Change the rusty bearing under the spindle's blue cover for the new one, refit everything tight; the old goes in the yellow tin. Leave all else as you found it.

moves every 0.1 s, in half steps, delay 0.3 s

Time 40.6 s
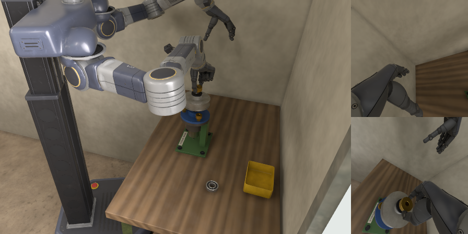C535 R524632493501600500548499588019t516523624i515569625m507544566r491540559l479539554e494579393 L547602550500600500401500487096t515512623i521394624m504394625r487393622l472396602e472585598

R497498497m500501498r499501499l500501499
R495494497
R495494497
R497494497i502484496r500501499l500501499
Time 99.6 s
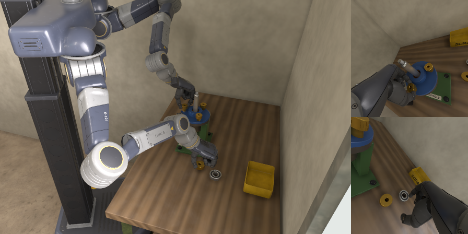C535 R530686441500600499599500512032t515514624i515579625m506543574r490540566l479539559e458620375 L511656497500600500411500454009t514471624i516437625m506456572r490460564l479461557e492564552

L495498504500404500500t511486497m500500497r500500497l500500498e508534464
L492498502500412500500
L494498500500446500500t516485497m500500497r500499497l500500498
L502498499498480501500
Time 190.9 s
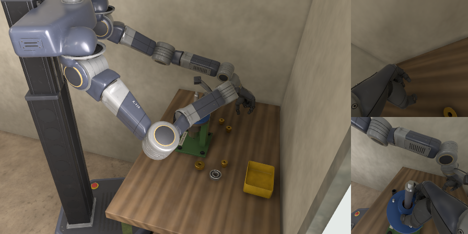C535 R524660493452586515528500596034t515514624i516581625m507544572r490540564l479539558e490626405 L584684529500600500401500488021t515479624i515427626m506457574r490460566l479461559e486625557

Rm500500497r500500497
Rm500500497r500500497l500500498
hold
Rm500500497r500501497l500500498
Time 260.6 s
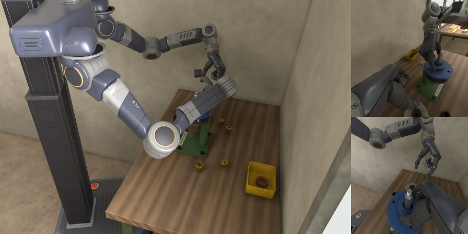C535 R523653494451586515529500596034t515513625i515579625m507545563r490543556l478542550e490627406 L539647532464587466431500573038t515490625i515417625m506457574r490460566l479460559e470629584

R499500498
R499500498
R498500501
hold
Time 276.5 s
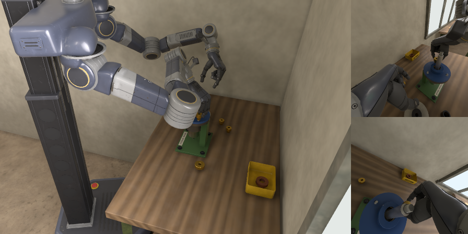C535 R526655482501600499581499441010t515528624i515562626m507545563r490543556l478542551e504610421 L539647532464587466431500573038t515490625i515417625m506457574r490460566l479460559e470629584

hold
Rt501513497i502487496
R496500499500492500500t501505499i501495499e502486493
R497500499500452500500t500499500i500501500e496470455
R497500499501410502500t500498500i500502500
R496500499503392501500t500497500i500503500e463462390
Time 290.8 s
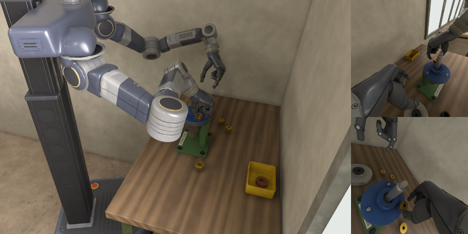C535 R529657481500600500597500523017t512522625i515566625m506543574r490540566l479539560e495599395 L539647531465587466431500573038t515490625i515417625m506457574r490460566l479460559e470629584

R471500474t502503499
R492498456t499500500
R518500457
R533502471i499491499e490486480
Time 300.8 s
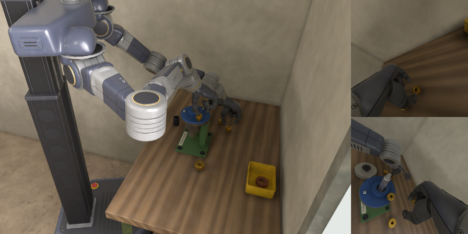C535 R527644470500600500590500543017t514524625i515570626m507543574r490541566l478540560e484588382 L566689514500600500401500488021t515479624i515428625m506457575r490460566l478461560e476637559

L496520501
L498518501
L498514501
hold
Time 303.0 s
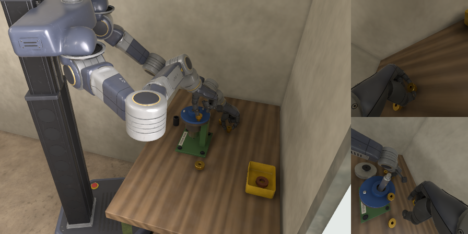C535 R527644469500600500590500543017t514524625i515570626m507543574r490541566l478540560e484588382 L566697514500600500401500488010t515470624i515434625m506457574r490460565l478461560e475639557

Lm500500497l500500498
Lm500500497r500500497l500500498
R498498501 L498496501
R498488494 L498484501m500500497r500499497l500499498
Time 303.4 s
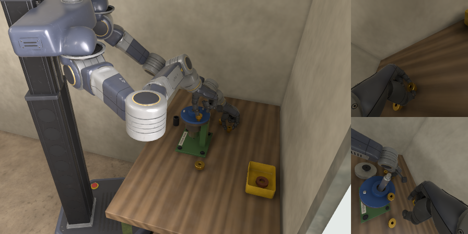C535 R527644469500600500590500543017t514524625i515570626m507543574r490541566l478540560e484588382 L566697514500600500401500488008t515469624i516435625m506456570r490460562l479460556e475639557

R500474485 L496468499e506492511
R499458477 L485452498500506500500t502487496m500500497l500499498e502492520
R502450472 L475438493500514500500
R501448470 L468426491500518500500m500499498r499499499l500499498
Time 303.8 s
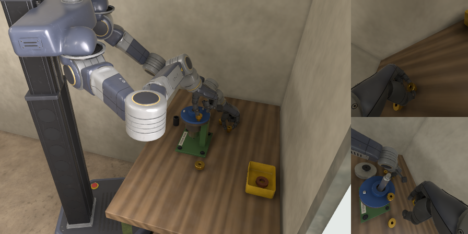C535 R528643469500600500590500543017t514524625i515570626m507543574r490541566l478540560e483587381 L566695514500600500401500488008t515469624i515435625m506456567r490460559l479460554e475639557

R502450472 L461416489500520500500
R502460479e479478488 L458410488500522500500
R500474485 L458412488500524500500t501487496r500499499e505482528
R500486494 L452418486501526502500e504480526
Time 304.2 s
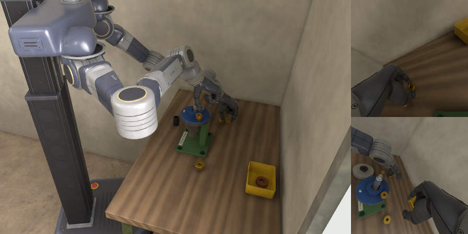C535 R528633463500600500590500543017t514524625i515570626m507543574r490541566l478540560e477582377 L561683512500600500400500497008t515469624i515435625m506456564r490459557l478459552e474638563

L446426483501530502500e503484522
L442444483499534503500e496492520
L440462483498534501500e491498519
L440476481500534500500
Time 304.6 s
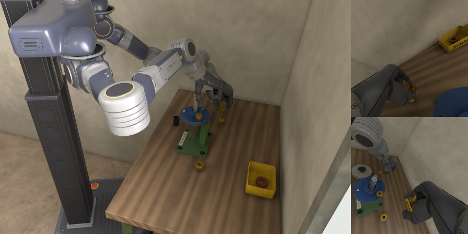C535 R529627459500600500590500543017t514524625i515570626m507543574r490541566l478540560e474579375 L552663509501600500401501515009t515469624i515435625m506455563r490458556l478458551e474635569

L441486481501532502500
L451494484501526502500
L463500489500520500500
L479500494500512500500
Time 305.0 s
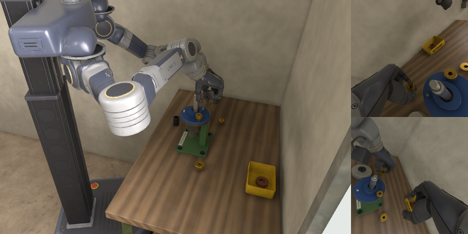C535 R529627459500600500590500543017t514524625i515570626m507543574r490541566l478540560e474579375 L539654505501600500408501540009t515469624i515435625m506455563r490458556l478458551e472635573

hold
hold
hold
L501498502498500501500
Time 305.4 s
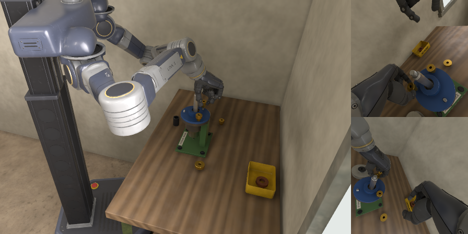C535 R529627459500600500590500543017t514524625i515570626m507543574r490541566l478540560e474579375 L531654503501600500416500554009t515469624i515435625m506455563r490458556l478458551e469637575

L501500502
L501502502
L500504500
L498504501
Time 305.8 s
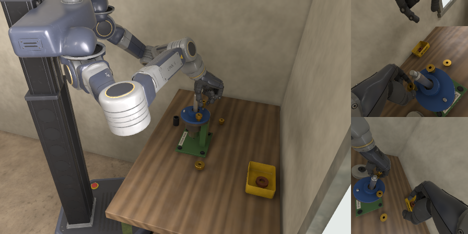C535 R529627459500600500590500543017t514524625i515570626m507543574r490541566l478540560e474579375 L531654502500600500416500554009t515469624i515435625m506455563r490458556l478458551e469637575

hold
L498502501
L498504501
L498504501
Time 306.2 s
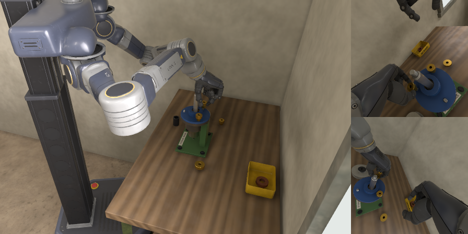C535 R529627459500600500590500543017t514524625i515570626m507543574r490541566l478540560e474579375 L532655503500600500416500554009t515469624i515435625m506455563r490458556l478458551e469637575

L498498501
hold
Lt500487496r500499500
hold
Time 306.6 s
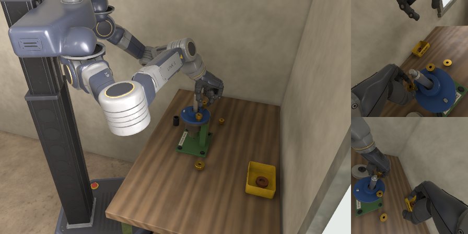C535 R529627459500600500590500543017t514524625i515570626m507543574r490541566l478540560e474579375 L532655502500600500416500554008t515469624i515435625m506455563r490458556l478458551e469638574

hold
hold
L496498501
L496494501
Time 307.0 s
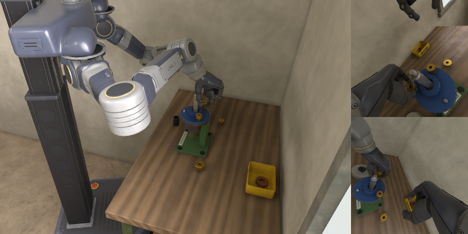C535 R529627459500600500590500543017t514524625i515570626m507543574r490541566l478540560e474579375 L532655502500600500416500554008t515469624i515435625m506455563r490457556l478458551e469638574

L496488501
L498488501
hold
hold
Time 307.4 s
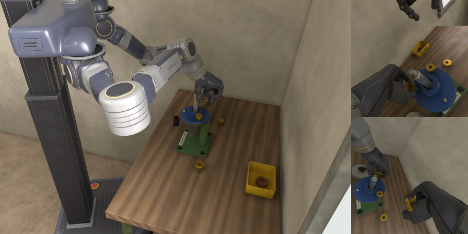C535 R529627459500600500590500543017t514524625i515570626m507543574r490541566l478540560e474579375 L532655503500600500416500554008t514469624i515435625m506455563r490457556l478458551e469637574

hold
hold
L496502501
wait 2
L498502501
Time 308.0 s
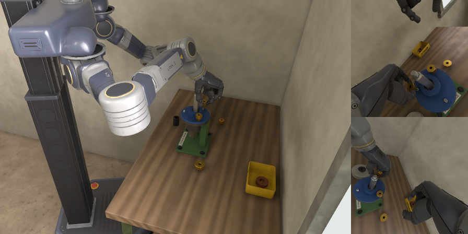C535 R529627459500600500590500543017t514524625i515570626m507543574r490541566l478540560e474579375 L532654502500600500416500554008t514469624i515435625m506455563r490457556l478458551e470637574

L498504501
L498504501
L496502501
L496502501
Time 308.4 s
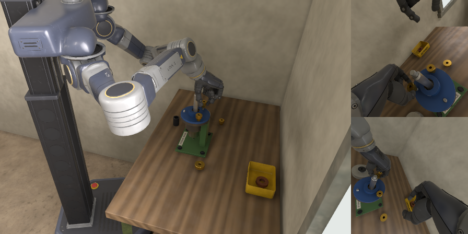C535 R529627459500600500590500543017t514524625i515570626m507543574r490541566l478540560e474579375 L531654502500600500416500554008t514469624i515435625m506455563r490457556l478458551e469637574

L498504501
L498504501
L498502501
L499502503
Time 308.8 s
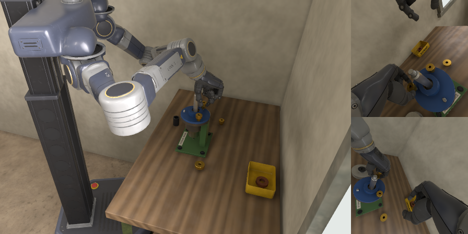C535 R529627459500600500590500543017t514524625i515570626m507543574r490541566l478540560e474579375 L531655502500600500416500554008t514469624i515435625m506455563r490457556l478458551e469638574

hold
L498498501
hold
hold
hold
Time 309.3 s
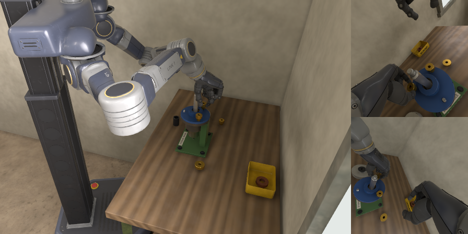C535 R529627459500600500590500543017t514524625i515570626m507543574r490541566l478540560e474579375 L531656502500600500416500554009t515469624i515435625m506455563r490457556l478458551e468638574

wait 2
L499500503500504500500
L499500503501516502500
L499500503501548502500
L499500503500580500500
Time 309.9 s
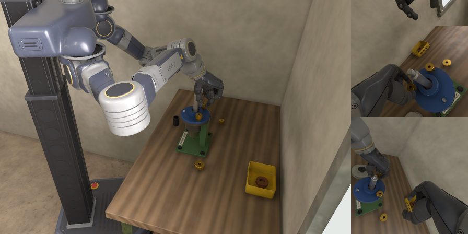C535 R529627459500600500590500543017t514524625i515570626m507543574r490541566l478540560e474579375 L531656502500600500416500554009t514469624i515435625m506455563r490457556l478458551e468638574

L499500503500594500500
L499500503500596500500
L498500501500596500500
L498498501500590500500
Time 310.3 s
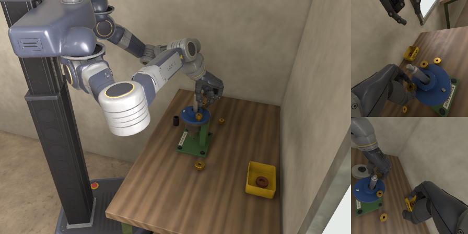C535 R529627459500600500590500543017t514524625i515570626m507543574r490541566l478540560e474579375 L531656502499600500439499580009t515469624i515435625m506455563r490457556l478458551e470635577

L498496501498556501500
L498496501498520501500
L498496501500504500500
hold
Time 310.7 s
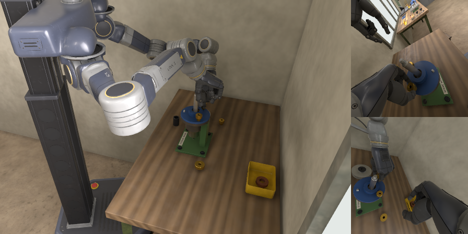C535 R529627459500600500590500543017t514524625i515570626m507543574r490541566l478540560e474579375 L532656502500600501506499600009t515469624i515435625m506455563r490457556l478458551e479627573

hold
L498496501
L498494501
L498492501
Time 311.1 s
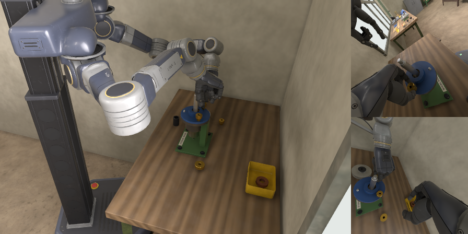C535 R529627459500600500590500543017t514524625i515570626m507543574r490541566l478540560e474579375 L532656502499600500515500599009t515469624i515435625m506455563r490457556l478458551e480625571

L498490501
L498488501
L496498501
hold
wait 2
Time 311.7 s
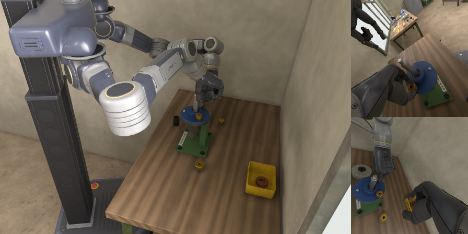C535 R529627459500600500590500543017t514524625i515570626m507543574r490541566l478540560e474579375 L532655502499600500515500599009t515469624i515435625m506455563r490457556l478458551e481625571

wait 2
Lt501491498i501509498
Lt500497499i500503499
L497500499500492500500t500501500i500499500
L498500501500462500500t500501500i500499500
L498500501500434500500
L496500501500424500500
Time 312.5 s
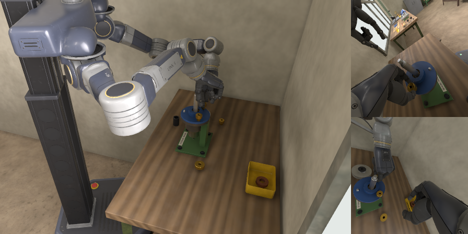C535 R529627459500600500590500543017t514524625i515570626m507543574r490541566l478540560e474579375 L532655502499600500515500599009t515469624i515435625m506455563r490457556l478458551e480626571

L496498501500422500500
L496498501500420500500e472524511
L501498502499428498500
L511498513499458498500
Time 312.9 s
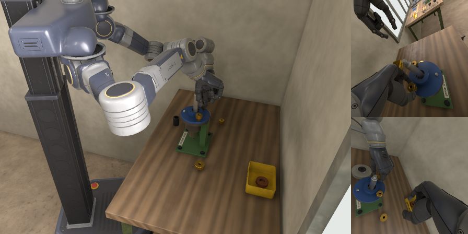C535 R529627459500600500590500543017t514524625i515570626m507543574r490541566l478540560e474579375 L532656502499600500473500596012t514471624i515433625m506455563r490457556l478458551e474632575

L514500525500486500500
L490500522
L464498505t500502500i500501500m500501505r500502503l500502504
L462500480t500503500i500501500m500500506r500503504l500501503
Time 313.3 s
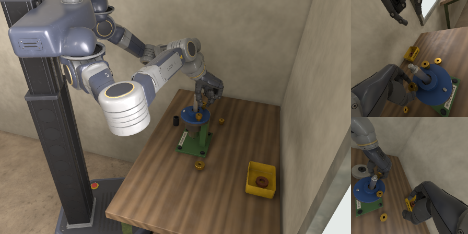C535 R529627459500600500590500543017t514524625i515570626m507543574r490541566l478540560e474579375 L533655503500600500432500573012t515471624i515433625m506455563r490457556l478458551e469636577

L470500459m500500506
L495500458i502512499m500500503r500501502l501500502
L523500474i502510499r500500502
L537500503i500502500m500500502r500499503l500500502
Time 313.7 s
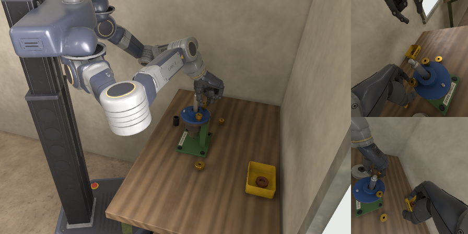C535 R529627460499600500590501543017t514524625i515570626m507543574r490541566l478540560e474579375 L530655505500600499430501571017t515472624i513424626m506456567r490459559l478460554e467638577

L532500530i499499500m500500502r500499503l500500502e506486511
L514500544i499497500m500500502r500500502
L490500541t494493499m500500502r500500502
L465500515i500499500l500500501
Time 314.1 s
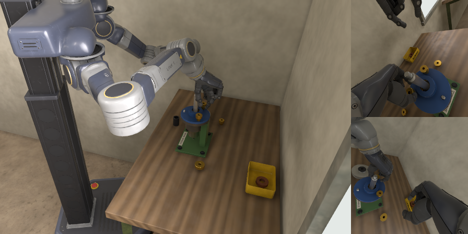C535 R528627459500600500590500543017t514524625i515570626m507543574r490541566l478540560e474579375 L532655499499600500431499572016t519477625i516436625m507456570r490460562l478460556e471636574

L455498491t500499500m500500502r500500502l500500501
L466498467
L486500454i502510499
L515500468i502512498l501501501
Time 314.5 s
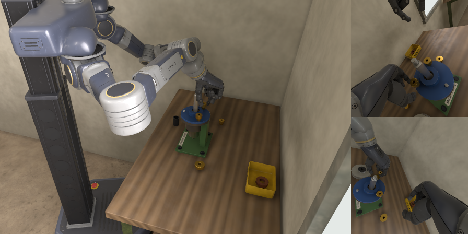C535 R529627460499600500590501543017t514524625i515570626m507543574r490541566l478540560e474579375 L532656506500600500430500572015t514473624i514431626m507456572r490459564l478460557e467637578

L536500493i500504499
L534500521i499500500
L523500541i500498501l500500501e495492518
L499500542t494495499
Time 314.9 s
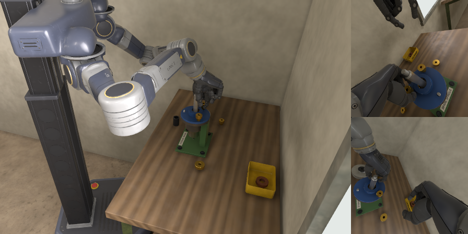C535 R528627459500600500590500543017t514524625i515570626m507543574r490541566l478540560e474579375 L530656499500600500431500572013t515473624i515433625m507456574r490460566l478460558e470637574

L473500527t496495499
L458498501t500499500
L461498475
L478500457i501507499
